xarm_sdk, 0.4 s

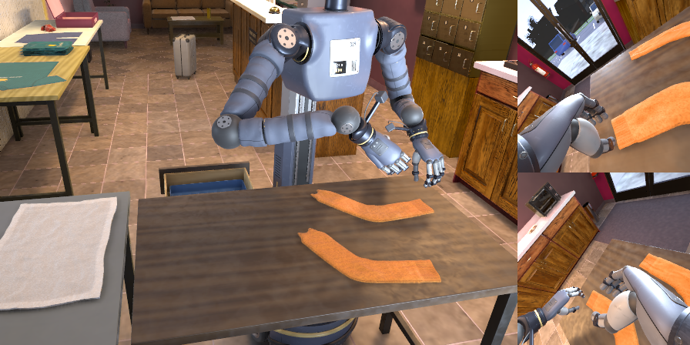R 427 -42 388, -37 81 -46, 89 18 -41, 44, tips 15 17 124, 21 77 125, 4 76 125, -12 77 122, -27 79 109. L 379 164 226, 9 -2 -100, -99 14 -9, 36, tips 15 -21 125, 21 -72 125, 4 -73 125, -12 -73 122, -27 -75 109. Base. Camera 1184 -952 885, -76 46 -46, 51 86 2
right.set_servo_cartesian([426.6, -42.2, 387.6, -138.1, -51.9, 65.9])
right.set_gripper_position(391)
right.move_thumb(15.2, 17.4, 124.1)
right.move_index(21.0, 76.6, 125.5)
right.move_middle(4.1, 76.5, 125.2)
right.move_ring(-12.4, 77.1, 121.7)
right.move_little(-27.2, 79.0, 109.3)
left.set_servo_cartesian([379.0, 164.4, 225.5, -174.9, -0.2, -98.2])
left.set_gripper_position(319)
left.move_thumb(15.2, -21.3, 124.7)
left.move_index(20.9, -72.1, 125.4)
left.move_middle(4.1, -72.6, 125.5)
left.move_ring(-12.3, -72.9, 121.6)
left.move_little(-27.1, -75.1, 109.5)
base.move(0.0, 0.0, 0.0)

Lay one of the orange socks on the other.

right.set_servo_cartesian([367.7, 14.2, 396.7, -77.4, -44.2, 5.8])
right.set_gripper_position(388)
right.move_thumb(14.5, 17.3, 123.8)
right.move_index(21.0, 76.7, 125.5)
right.move_middle(4.1, 76.7, 124.9)
right.move_ring(-12.5, 76.9, 121.7)
right.move_little(-27.1, 78.9, 109.3)
left.set_servo_cartesian([378.8, 164.4, 225.6, -174.9, -0.2, -98.2])
left.set_gripper_position(317)
left.move_thumb(14.8, -21.5, 125.0)
left.move_index(20.8, -72.4, 125.9)
left.move_middle(4.1, -72.7, 125.5)
left.move_ring(-12.4, -72.5, 121.6)
left.move_little(-27.2, -75.0, 109.5)
